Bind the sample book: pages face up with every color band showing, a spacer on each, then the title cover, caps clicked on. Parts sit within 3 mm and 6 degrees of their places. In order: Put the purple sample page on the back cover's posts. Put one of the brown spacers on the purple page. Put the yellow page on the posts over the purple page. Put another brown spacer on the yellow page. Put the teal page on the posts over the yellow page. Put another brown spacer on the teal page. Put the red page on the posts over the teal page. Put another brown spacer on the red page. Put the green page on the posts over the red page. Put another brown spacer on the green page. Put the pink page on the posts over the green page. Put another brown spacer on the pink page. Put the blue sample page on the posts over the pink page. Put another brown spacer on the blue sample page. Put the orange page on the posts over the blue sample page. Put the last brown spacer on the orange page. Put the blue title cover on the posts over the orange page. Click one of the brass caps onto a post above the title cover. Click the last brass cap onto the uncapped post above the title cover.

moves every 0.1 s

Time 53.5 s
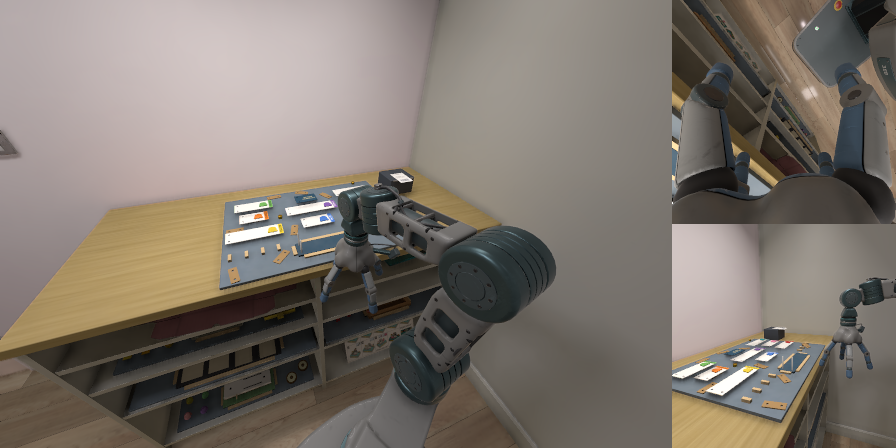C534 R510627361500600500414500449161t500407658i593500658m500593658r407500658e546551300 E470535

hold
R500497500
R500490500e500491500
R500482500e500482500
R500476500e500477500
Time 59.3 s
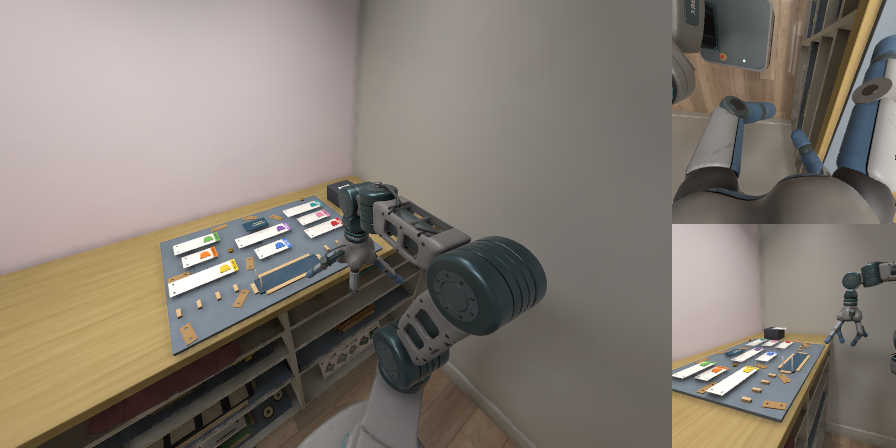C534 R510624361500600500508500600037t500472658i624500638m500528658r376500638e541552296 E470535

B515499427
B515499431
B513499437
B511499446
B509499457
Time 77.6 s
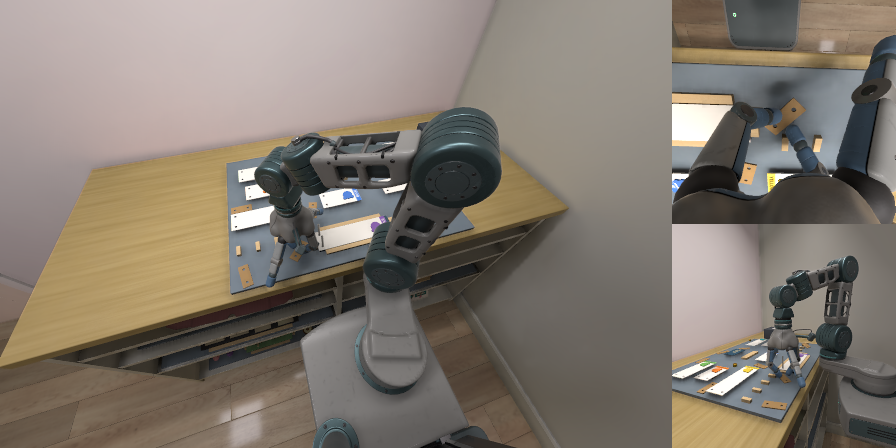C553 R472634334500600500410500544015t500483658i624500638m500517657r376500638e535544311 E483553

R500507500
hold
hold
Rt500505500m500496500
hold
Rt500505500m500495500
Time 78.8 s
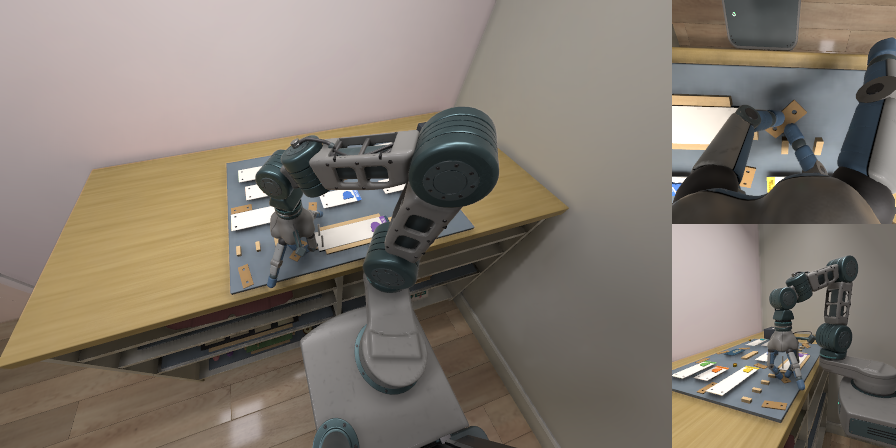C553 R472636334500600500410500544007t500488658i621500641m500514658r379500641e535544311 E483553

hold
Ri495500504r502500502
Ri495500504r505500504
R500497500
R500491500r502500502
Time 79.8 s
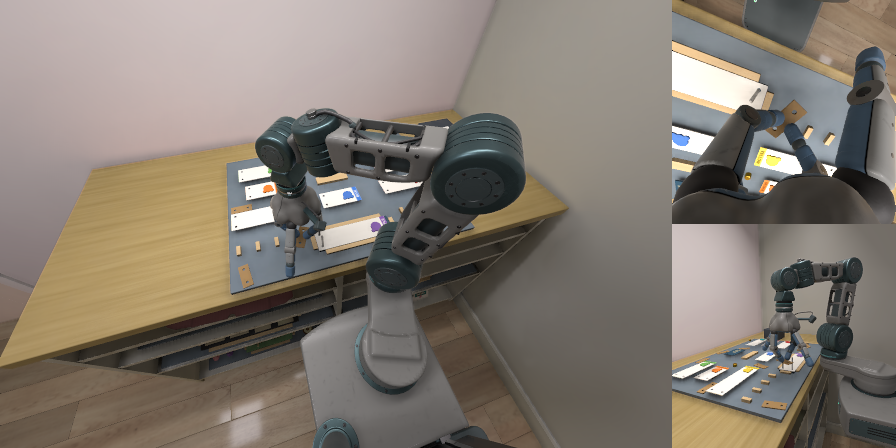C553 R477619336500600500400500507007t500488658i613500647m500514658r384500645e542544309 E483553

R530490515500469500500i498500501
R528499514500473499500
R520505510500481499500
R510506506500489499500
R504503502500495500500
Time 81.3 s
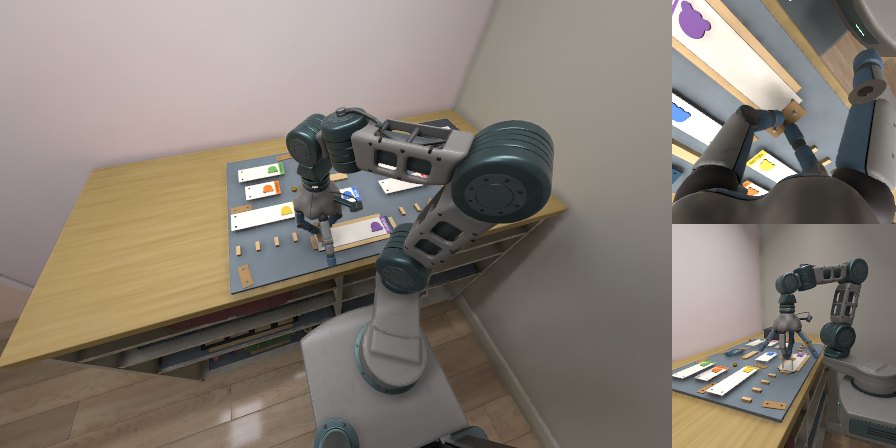C553 R487623341500600500404500471007t500488658i611500648m500514658r384500645e548545305 E483553

R500505500
R500506500
R500506500
R500505500
R500505500
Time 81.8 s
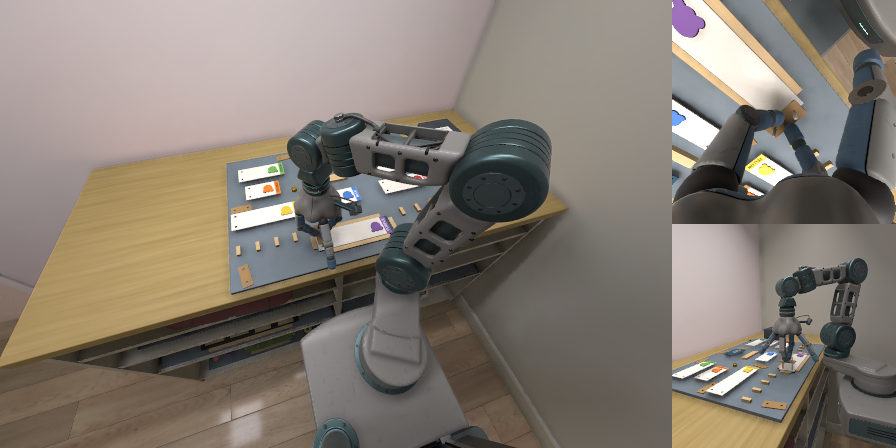C553 R487626341500600500404500471007t500488658i611500648m500514658r384500645e548545306 E483553

R500506500
R500506500
R500505500
R500505500
R500506500
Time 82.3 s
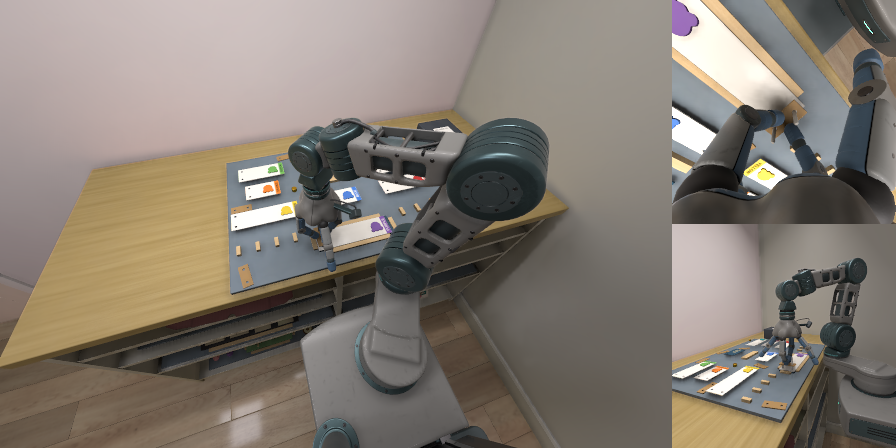C553 R487629341500600500404500471007t500488658i611500648m500514658r384500645e547544306 E483553

R500506500
R500506500
R500505500
R500505500
R500506500
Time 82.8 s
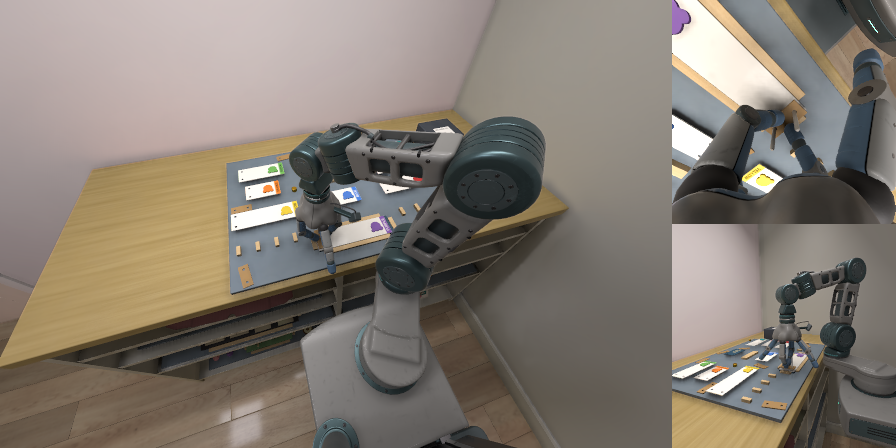C553 R487632341500600499404500471007t500488658i611500648m500514658r384500645e546544307 E483553

R500506500i501500500
Rt500502498i504500498m500497498r498500498
Rt500498499i509500493m500500499r495500495
Rt500496500i509500492m500502500
Ri509500492m500503500r495500495
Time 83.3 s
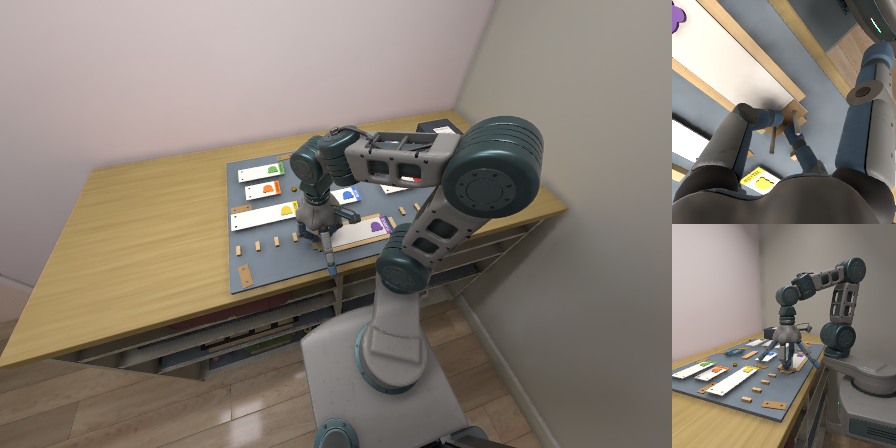C553 R487633341500600500404500471009t500486657i618500643m500514657r380500642e546544307 E483553

Rr496500496
hold
hold
R500492500t500494500i501500499m500506500
R499482501500502500500t500482500m500518500
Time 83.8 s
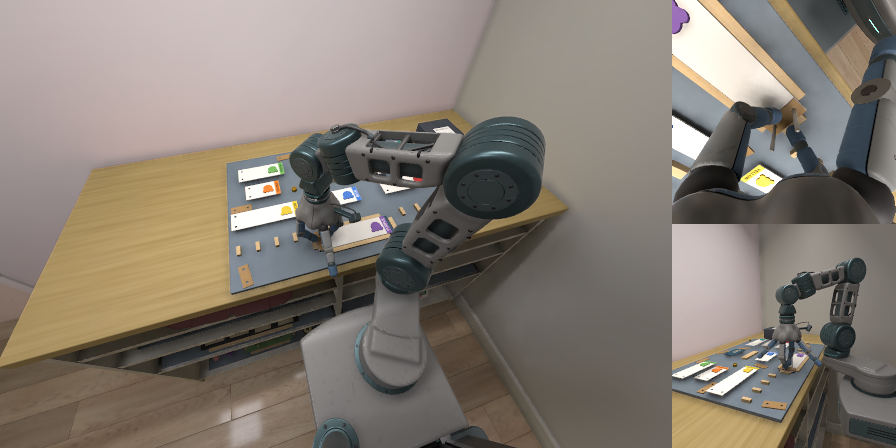C553 R487631341500600500404500471019t500481657i624500639m500519657r376500638e546544307 E483553

R496469502500508500500t500482500m500518500
R491460503500515499500
R478460508500524499500
R464466513500531500500
R450480518500536500500e455496522
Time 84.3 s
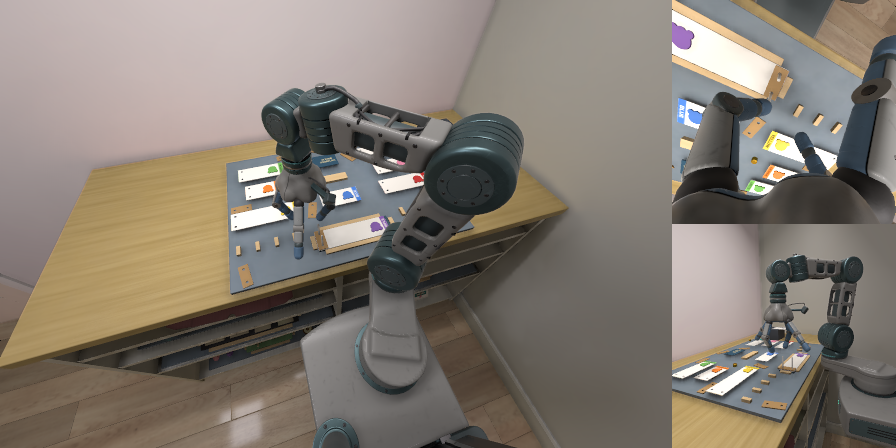C553 R476612346500600500401500510051t500465658i624500638m500535657r376500638e540544308 E483553

R442492521500539500500
R438500523500540500500
R436502523500541500500
R438508522501540500500
R443516520501539500500
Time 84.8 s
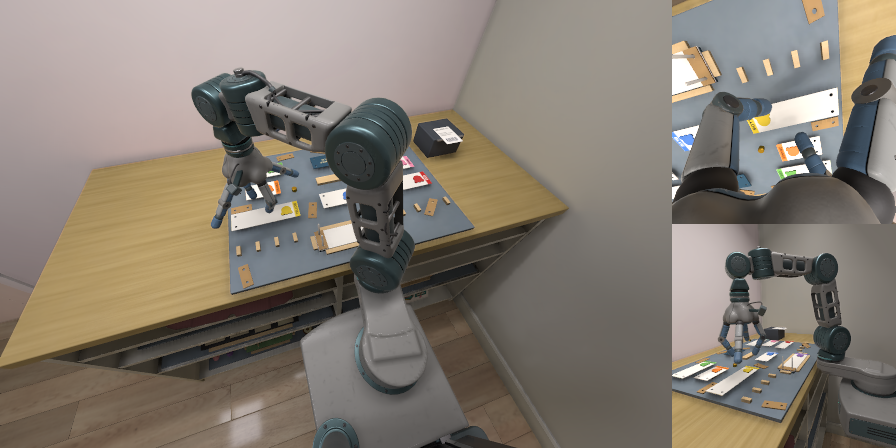C553 R444613357501600499432501574052t500465658i624500638m500535657r376500638e509545321 E483553

R457529515501536501500
R471538511501532501500
R486535506501524501500
R495525502501515501500
R499513500501507501500
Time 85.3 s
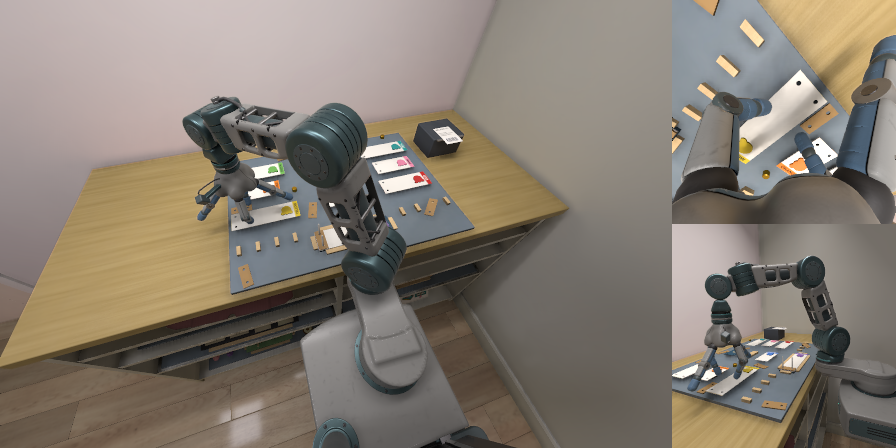C553 R433628361501600500469500595052t500465658i624500638m500535657r376500638e495549326 E483553

R501505500
hold
R500500500500500500500
hold
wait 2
R500504500
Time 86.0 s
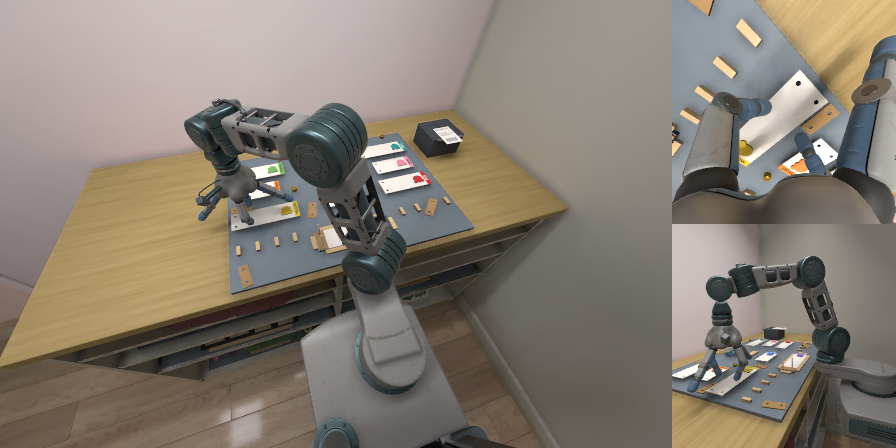C553 R433629361500600500471500596052t500465658i624500638m500535657r376500638e495549326 E483553

R500509500
R500511500
R500510500
hold
R500502500
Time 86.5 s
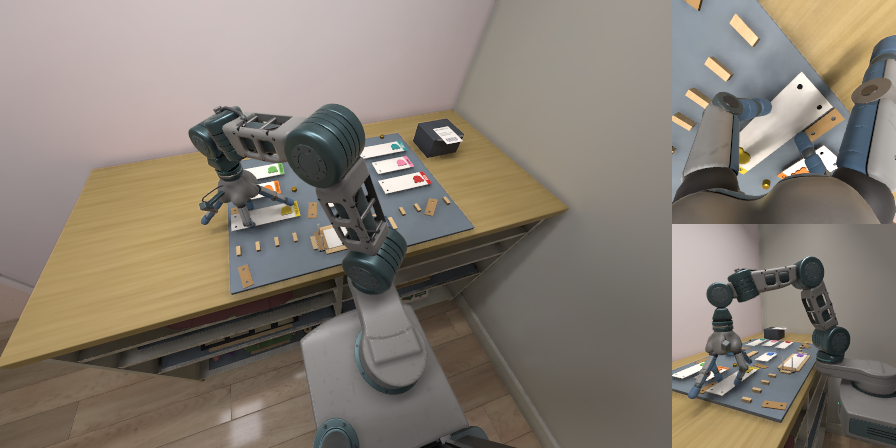C553 R433633361500600500471500596052t500465658i624500638m500535657r376500638e494550326 E483553

hold
Rt500505500m500495500
hold
Rt500505500
Rt500505500m500495500
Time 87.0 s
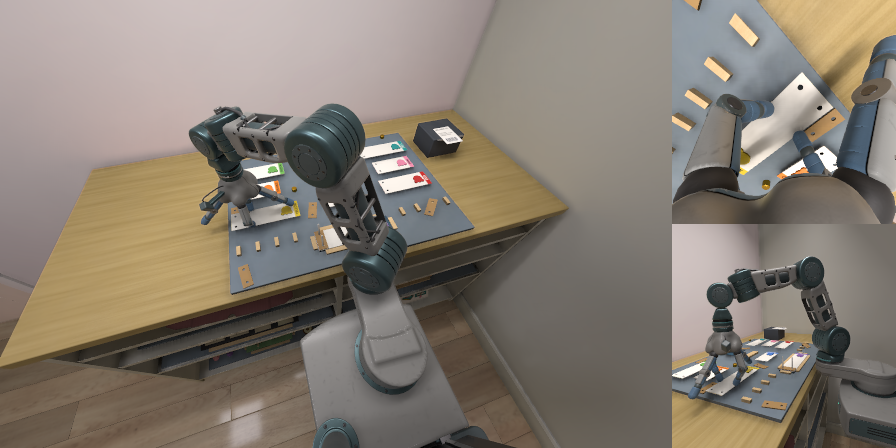C553 R433633361500600500471500596043t500469658i624500638m500531657r376500638e494550326 E483553

Rt500501500m500499500
Rt500503499i499500501m500496499r501500501
Ri497500503m500496498r503500503
Ri496500503r504500503
Rt500502499i496500503r504500503
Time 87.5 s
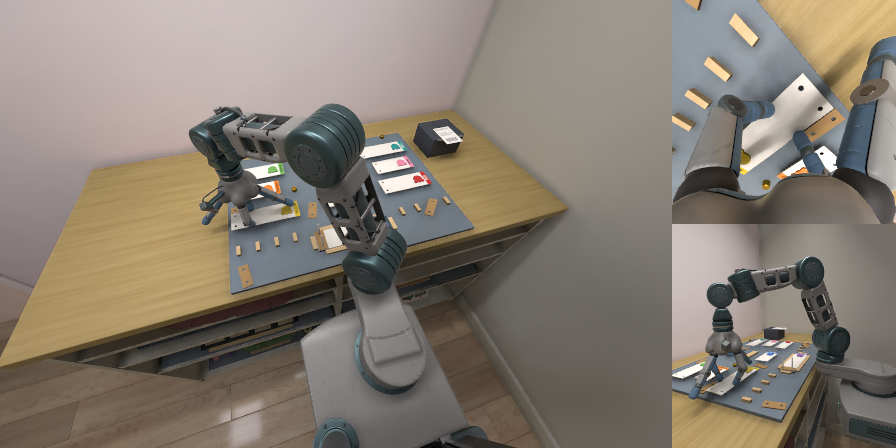C553 R433633361500600500471500596043t500470658i622500640m500532658r378500640e494550326 E483553

hold
Ri495500504r505500504
R500498500
R501492500
R502485499
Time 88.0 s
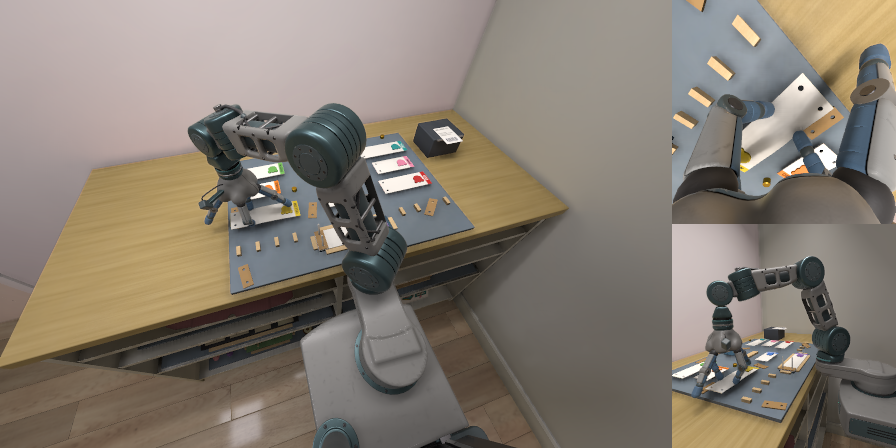C553 R434631361500600500471500596043t500470658i616500645m500531657r384500645e494550326 E483553

R507474498
R516468496
R532472492
R545481489
R555490487
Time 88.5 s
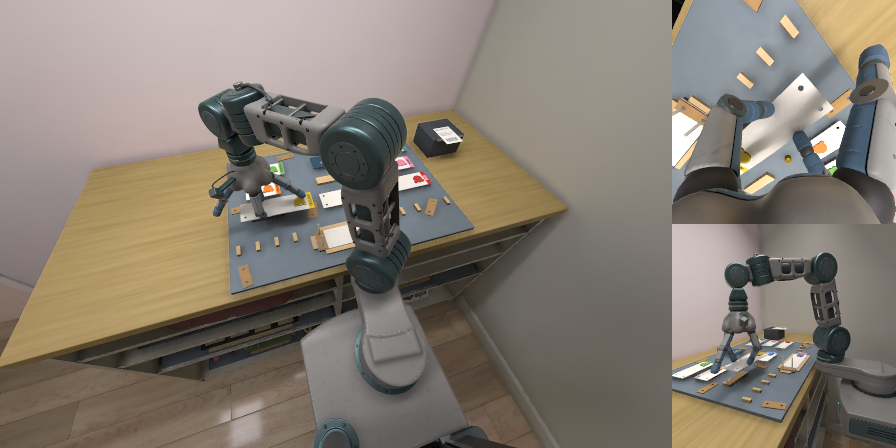C553 R448619357500600501471499596043t500470658i615500645m500531657r385500645e507545321 E483553

R559497485
R560500485
R560500485e554499481
R560500485
R560501485
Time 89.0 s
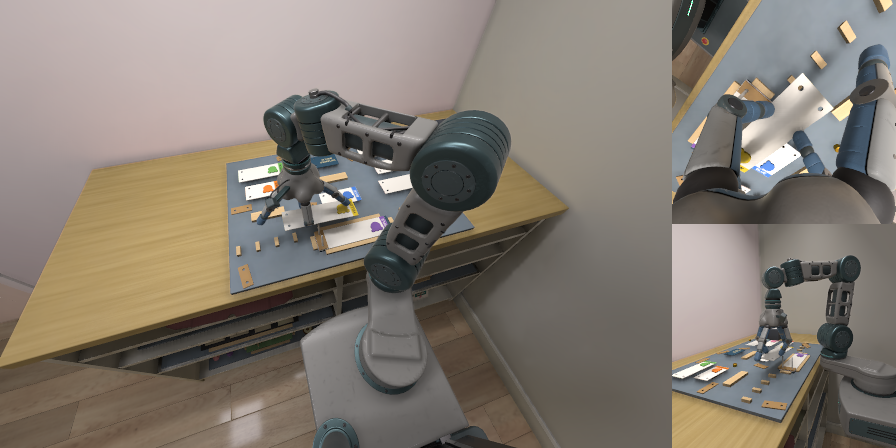C553 R480618349499600501471499596043t500470658i615500645m500531657r385500645e536544309 E483553

R554502486
R546503488
R533504492
R520505495
R509504498499500499500
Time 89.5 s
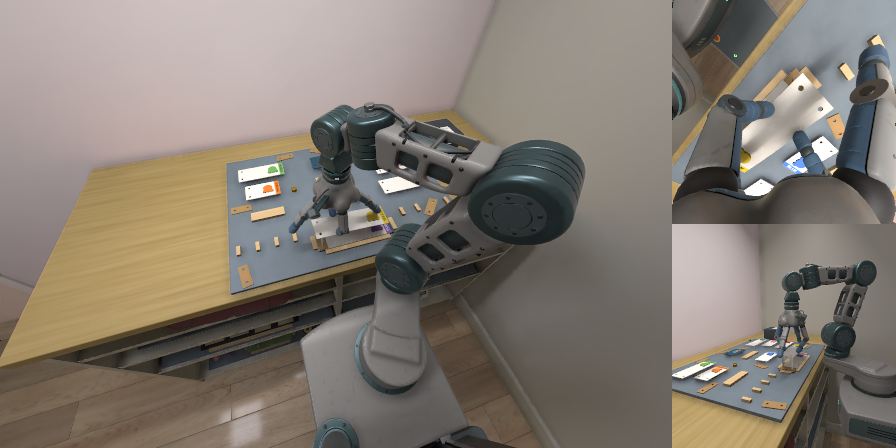C553 R498620345500600500471499596043t500470658i615500645m500531657r385500645e553547299 E483553

hold
hold
hold
R500502501
R500504501
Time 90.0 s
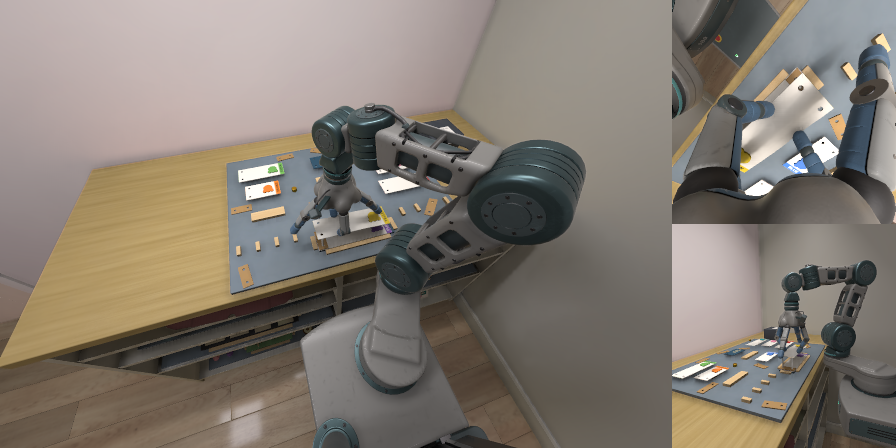C553 R499621345500600500471500596043t500470658i615500645m500531657r385500645e553547299 E483553

R500505500
R500505500
R500503500
hold
hold
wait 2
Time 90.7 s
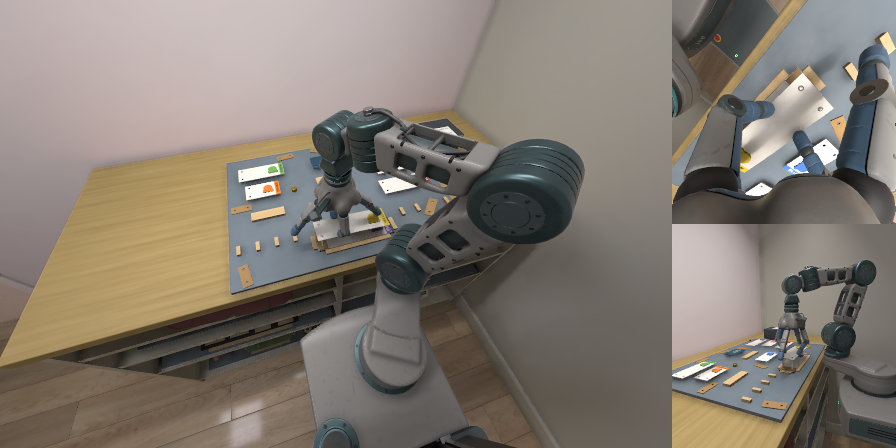C553 R499623345500600500471500596043t500470658i615500645m500531657r385500645e553546299 E483553

R500503500
R500507500
R500512500
R500514500
R500515500
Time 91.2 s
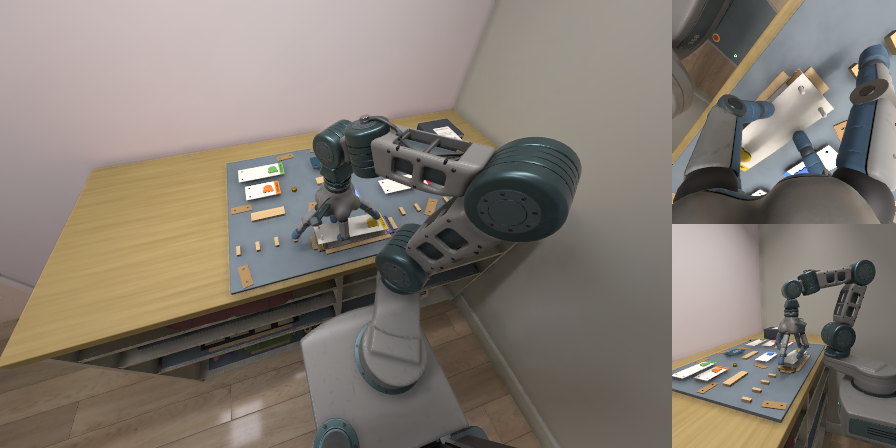C553 R499627345500600500471500596043t500470658i615500645m500531657r385500645e552546300 E483553

R500515500
R500513500
R500509500r501500501
Rt500501499i502500499m500498499r498500499
R500501500t500498500i506500495m500501500r494500495
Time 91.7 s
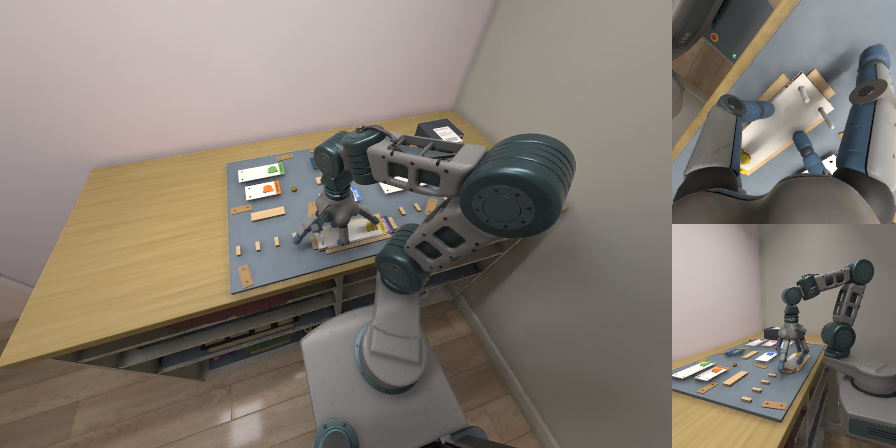C553 R499633345500600500471500596043t500470657i616500645m500531657r384500645e551546301 E483553

R500500500t500496500i508500493m500503500r492500493
Rt500495500m500504500r493500494
Rt500497500i504500496
hold
hold
R500492500t500506500m500494500
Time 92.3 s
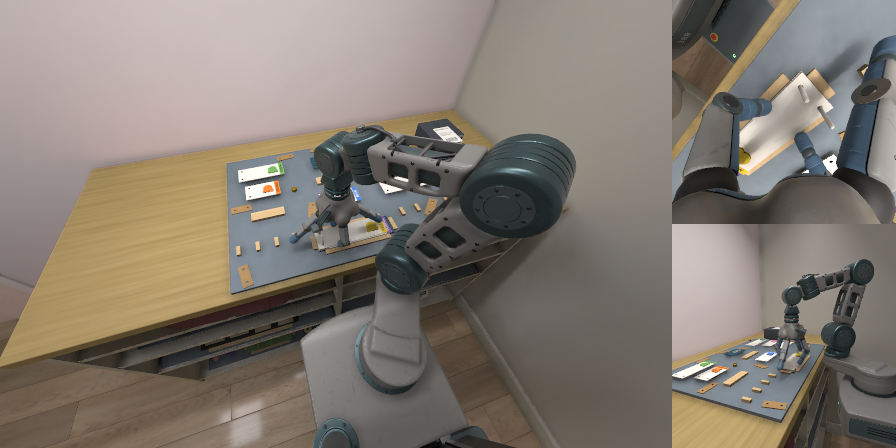C553 R499633345500600500471500596051t500465657i624500638m500535657r376500638e551546300 E483553

R499482500t500512500m500488500
R494470502t500512500
R485464505t500512500m500488500
R469471511t500502499m500498499
R455483516t500502499i498500502m500496499r502500502
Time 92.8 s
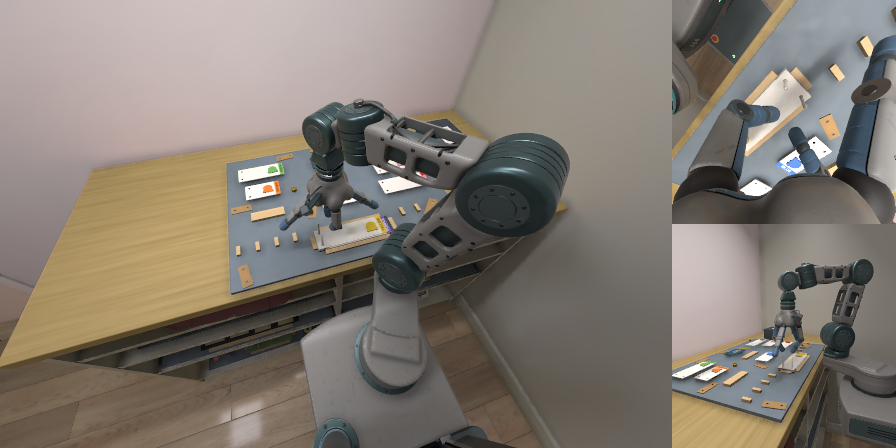C553 R492619347500600500471500596023t500480657i624500638m500522657r376500638e547545302 E483553

R445495520t500503500i500500499m500495500r500500499
R440504521m500497501
R439508522m500497501r499500499
R438508522t500502499i500500499m500497499
R438508522t500502499i498500502m500496498r502500502
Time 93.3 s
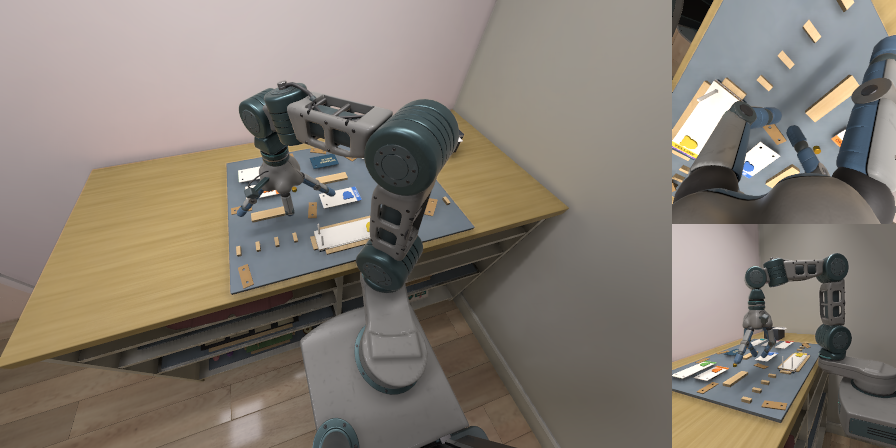C553 R465619357501600499471501596017t500482657i624500638m500519658r376500638e519544318 E483553

R438509521i499500500m500497499r501500500
R438509522i497500503m500498499r502500502
R439510521t500501500i496500503r503500502
R445514519i497500503r503500503
R454519516i497500502r503500503
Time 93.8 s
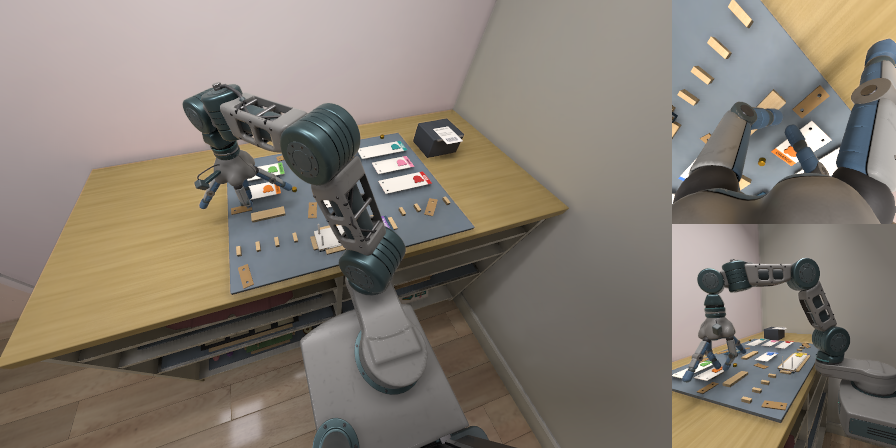C553 R430624369501600499471501596012t500485656i620500642m500515656r379500641e489552330 E483553

R470520511i496500503r505500504
R485518506t500498501i504500496m500502502r496500496
R495510502i506500495
Rr494500495
hold
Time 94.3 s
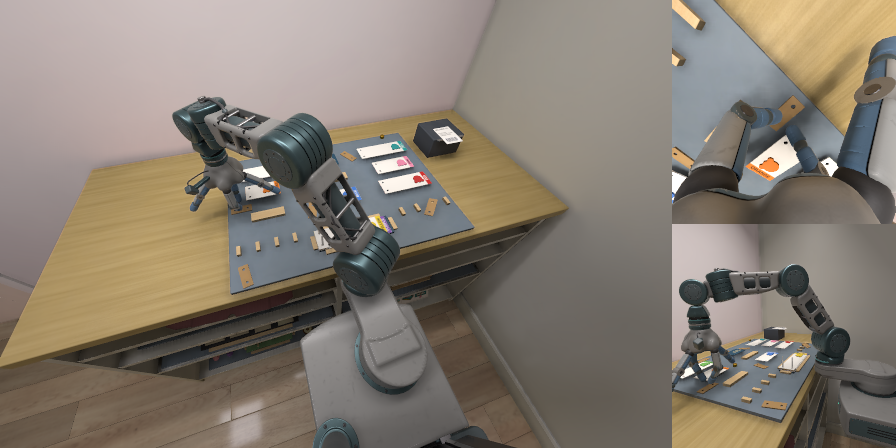C553 R422631372500600500471500596015t500483657i623500639m500517658r377500639e481557333 E483553

hold
hold
hold
hold
R501505500
R501509500
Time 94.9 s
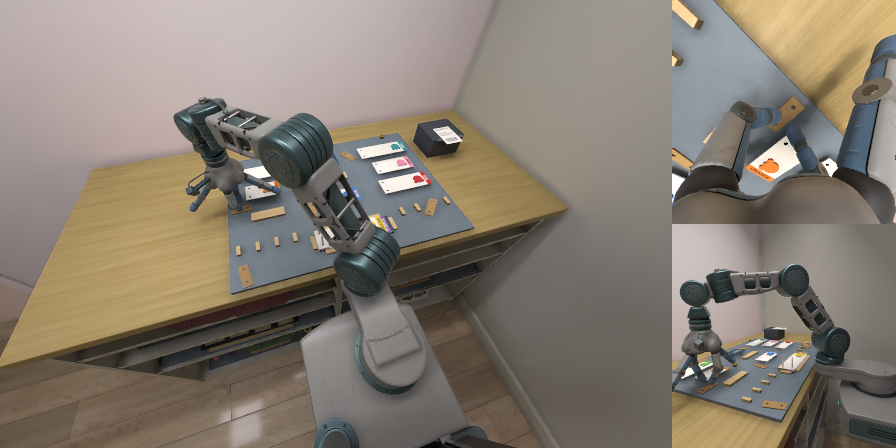C553 R422632372500600500471500596015t500483657i624500638m500517658r376500638e481557333 E483553

R501511500
R500510500
R500506500
hold
hold
Rt500505500m500494500
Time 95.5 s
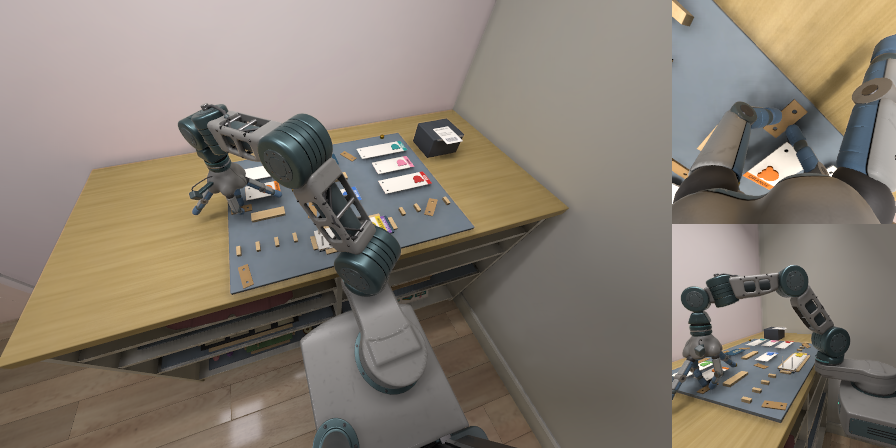C553 R422636372500600500471500596015t500483657i624500638m500517658r376500638e481557333 E483553

hold
Rt500505500
Rt500505500m500493499
Rt500500499m500492499
Rt500502499m500497499
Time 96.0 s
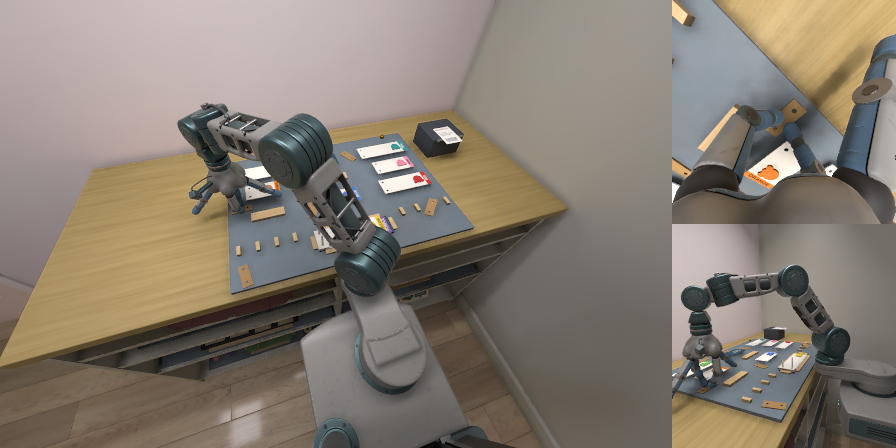C553 R422635372500600500471500596007t500487659i624500638m500512659r376500638e481557333 E483553

Rt500505497i498500502m500494496r502500502
Ri496500504m500495496r504500504
Ri495500505r505500504
Ri495500504r505500504
hold
Ri498500502r506500505
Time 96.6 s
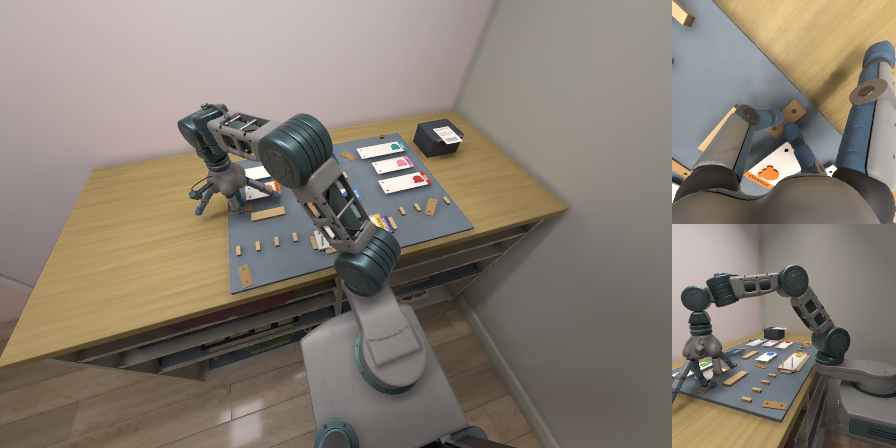C553 R422636372500600500471500596007t500486658i618500643m500512658r382500643e481557333 E483553

Ri495500504r506500505
R500500500
R500493500i498500502r500500499
R501483500500499500500r497500497e505499500
R507470497500493500500r497500498
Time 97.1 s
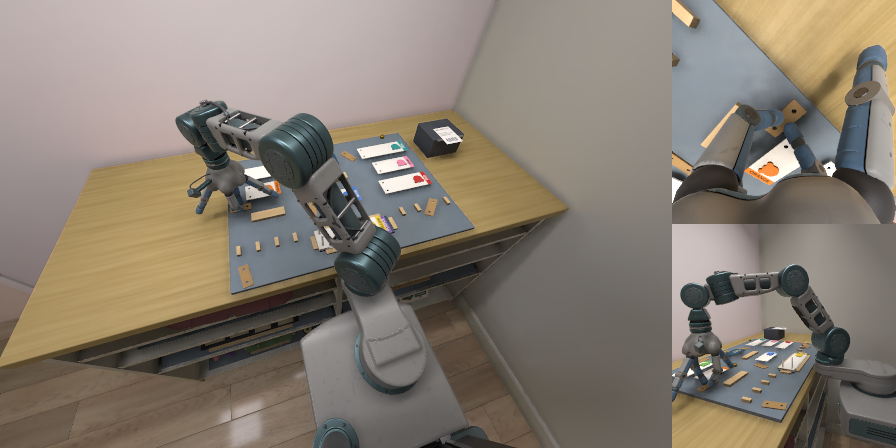C553 R422632372500600500471500596007t500487658i615500646m500513658r386500646e482557333 E483553

R515462494500486500500i502500499r503500502
R528465487500477500500
R540476480500469500500r502500501
R552487476499464500500r501500501
R558495473499461500500
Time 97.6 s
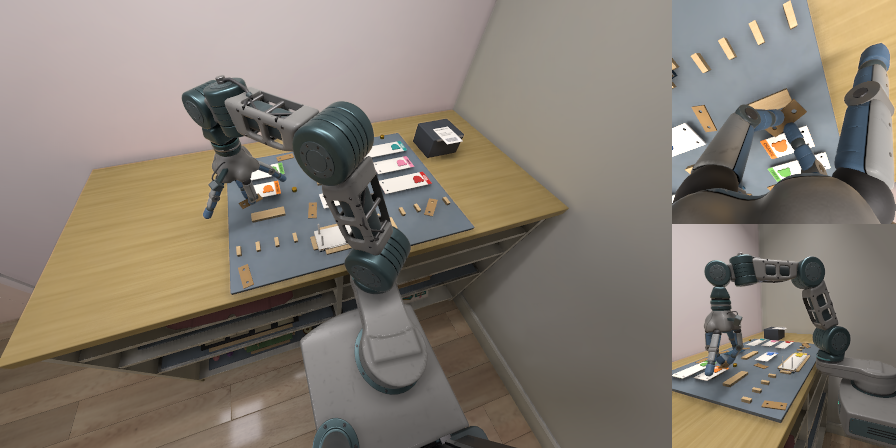C553 R438618364499600500432499573007t500487658i616500645m500513658r388500647e500548326 E483553

R560500472499460499500
R561500471500460499500
R561500471500460499500r499500499
R560500471499461499500
R556501473499464499500
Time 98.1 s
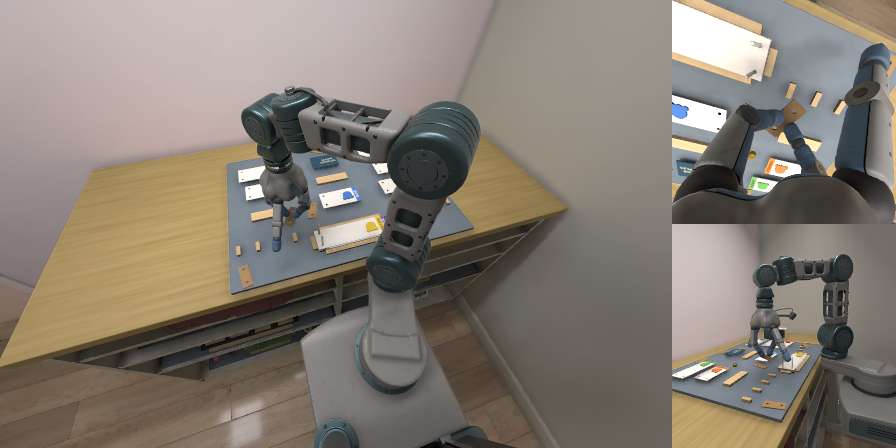C553 R467618351499600501401499516007t500487658i616500645m500513658r388500648e532543313 E483553

R549503477499468499500r501500500
R536505483499476499500
R522506489499484499500
R510504495
R503502499499498499500
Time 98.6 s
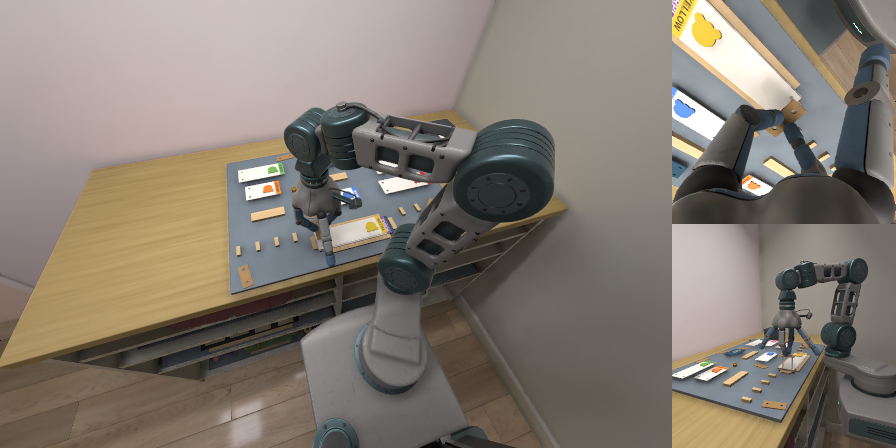C553 R486620341499600500404500471007t500487658i616500645m500513658r389500648e549545306 E483553

hold
hold
hold
hold
R500502500
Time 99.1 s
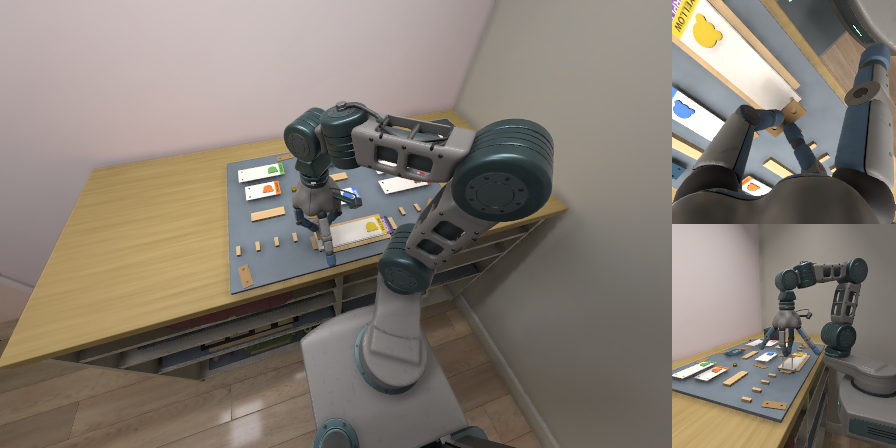C553 R487620341500600500404500471007t500487658i616500645m500513658r389500648e548544306 E483553

R500504500
R500506500
R500506500
R501506500
R501506500
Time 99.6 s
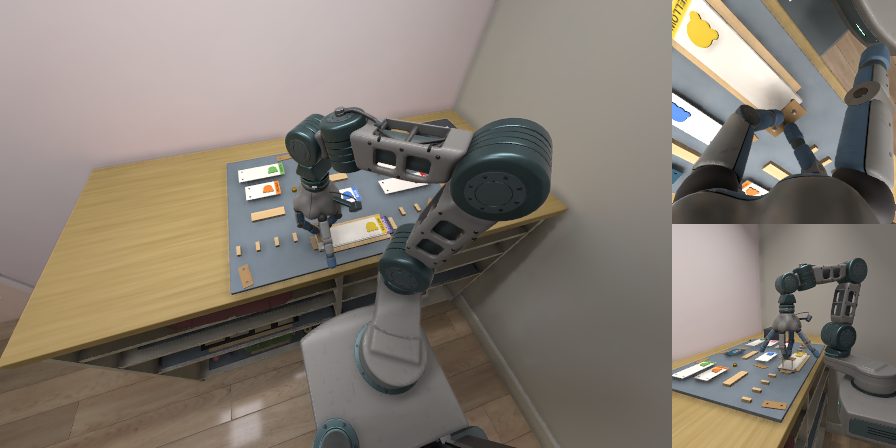C553 R487623341500600499404500471007t500487658i616500645m500513658r389500648e548544306 E483553

R500505500
R500505500
R500506500
R500506500
R500505500
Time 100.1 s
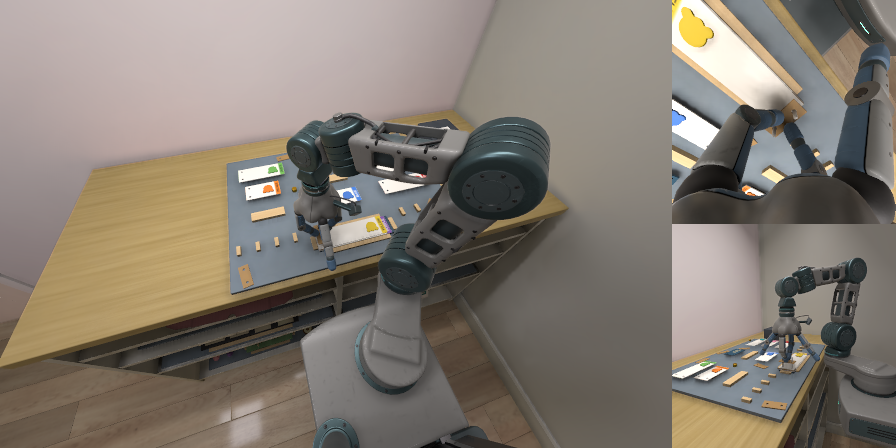C553 R487626341500600499404500471007t500487658i616500645m500513658r389500648e547544306 E483553

R500505500
R500506500
R500506500
R500505500
R500505500
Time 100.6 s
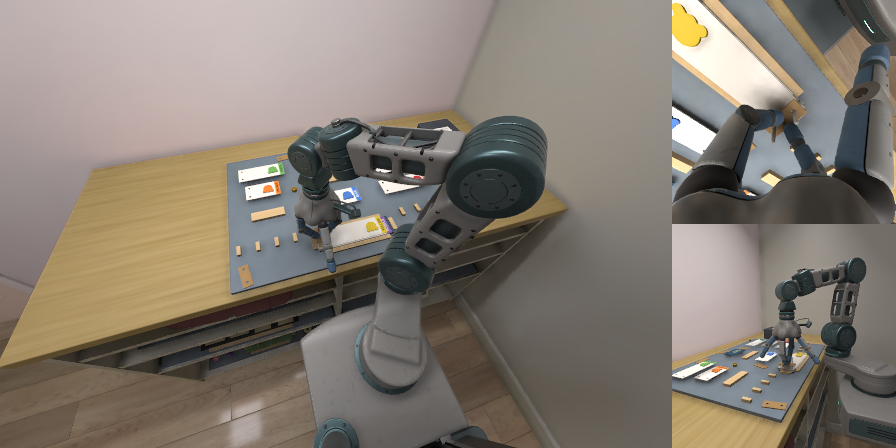C553 R487629341500600499404500471007t500487658i616500645m500513658r389500648e547544307 E483553

R500506500
R500506500
R500505500
R500505500
Rt500503498i502500498m500496497r497500498
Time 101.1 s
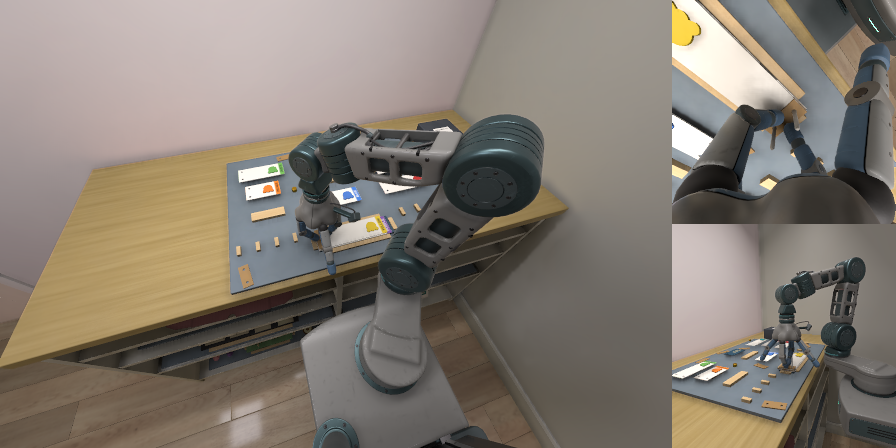C553 R487632341500600499404500471007t500487658i616500645m500513658r389500648e546544307 E483553

Rt500499499i505500495m500500499r493500495
Rt500497499m500503499r491500493
Ri505500495m500504500r492500494
Rt500497500i504500496r494500495
Rm500502500r496500496
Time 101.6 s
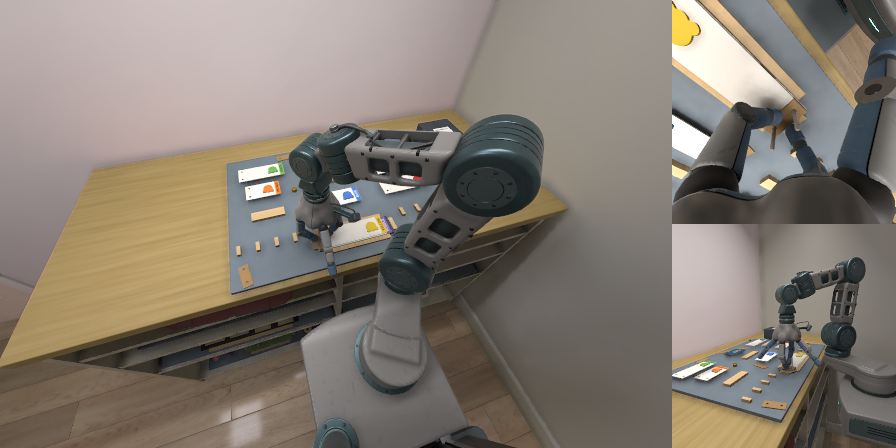C553 R487632341500600500404500471014t500484657i623500639m500516658r378500640e546544307 E483553

Rr497500497
hold
Rr499500500
hold
hold
R500493500t500488500m500513500
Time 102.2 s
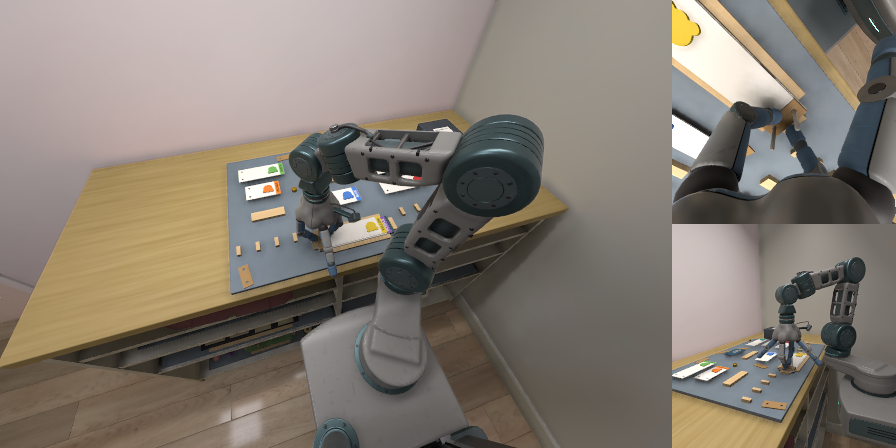C553 R487632341500600500404500471014t500483657i624500638m500516657r376500638e546544307 E483553

R500484500t500482500m500519500
R500475500
R500471501
R503476506
R507486514500501500500
